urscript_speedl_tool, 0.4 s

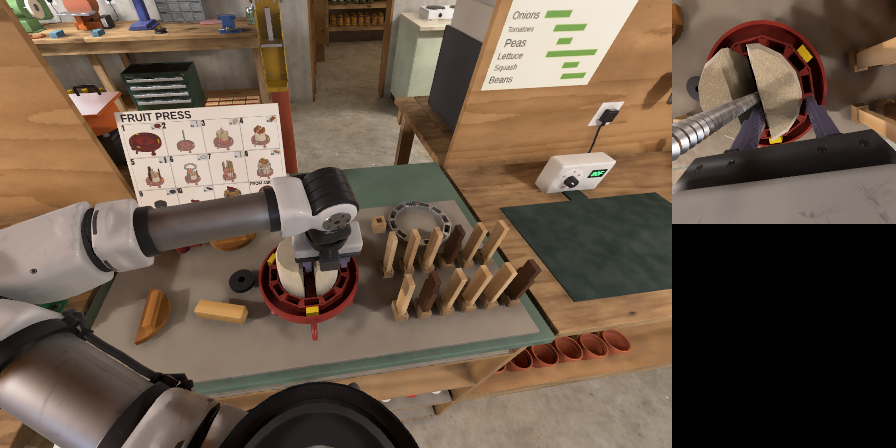R -20 454 332, -5 97 26, 99 1 15, 58. Base. Camera 1468, 0 72 70, 100 0 0

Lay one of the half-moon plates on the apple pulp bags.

speedl(in_tool([0.017, -0.003, -0.154, -0.02, 0.00, -0.01]), a=5)
rq_move(120)
set_base([0.000, 0.000, 0.000])
